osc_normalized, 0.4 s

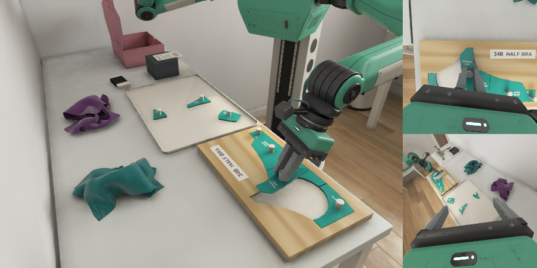R 501 -206 382, 60 49 -64, 59 -81 -7, 110. L 759 417 74, 32 -20 -93, -53 -85 0, 15. Base. Camera 1219 616 501, -60 -57 -56, -67 74 -3

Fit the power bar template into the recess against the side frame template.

[0.000, 0.000, 0.000, 0.000, 0.000, 0.000, -1.00, 0.004, 0.004, -0.011, 0.009, -0.006, -0.017, 0.77, 0.000, 0.000, 0.000]
